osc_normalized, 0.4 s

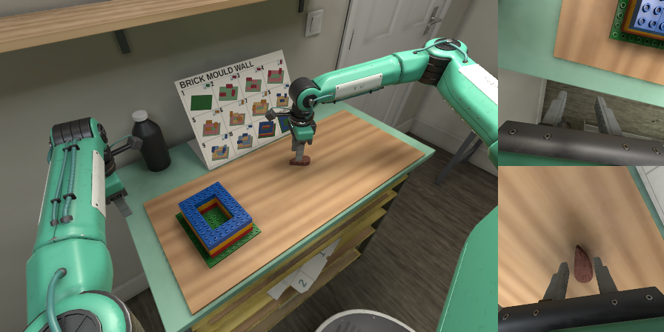R 594 -234 58, 0 1 -100, 75 -66 -1, 38. L 787 257 109, 0 0 -100, -98 18 0, 44. Camera 287 315 600, 50 -52 -70, -74 -67 -4

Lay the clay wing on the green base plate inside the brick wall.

[0.001, 0.007, -0.037, 0.000, 0.002, 0.014, 0.30, 0.000, 0.001, 0.000, 0.000, 0.000, 0.000, 0.19]
